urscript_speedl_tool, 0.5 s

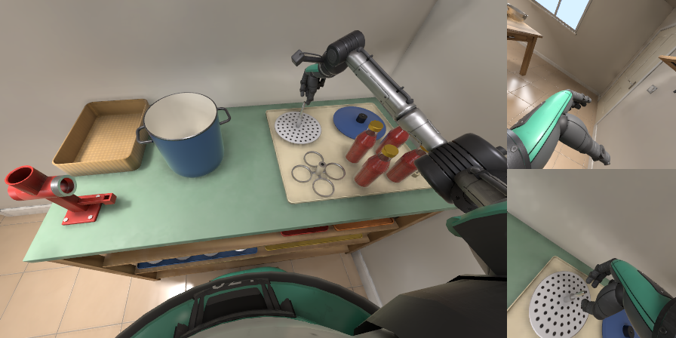R 189 391 574, 0 100 0, -8 0 100, 30, tips 15 24 124, 24 70 125, 6 69 125, -10 40 66, -21 39 60. L -647 287 59, -59 32 74, 78 1 63, 96, tips 15 12 123, 21 -106 124, 4 -106 125, -13 -107 122, -28 -104 102. Base. Camera 542, 1 82 57, 100 -1 0

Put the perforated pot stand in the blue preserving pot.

speedl(in_tool([0.002, 0.000, 0.062, 0.00, 0.00, 0.02]), a=5) # right
rq_move(215) # right
set_thumb([0.000, 0.016, 0.000]) # right
set_index([0.000, -0.018, 0.000]) # right
set_middle([0.000, -0.018, 0.000]) # right
set_ring([0.000, 0.000, 0.000]) # right
set_little([0.000, 0.000, 0.000]) # right
speedl(in_tool([0.000, 0.000, 0.000, 0.00, 0.00, 0.00]), a=5) # left
rq_move(0) # left
set_thumb([0.000, 0.000, 0.000]) # left
set_index([0.000, 0.000, 0.000]) # left
set_middle([0.000, 0.000, 0.000]) # left
set_ring([0.000, 0.000, 0.000]) # left
set_little([0.000, 0.000, 0.000]) # left
set_base([0.000, 0.000, 0.000])
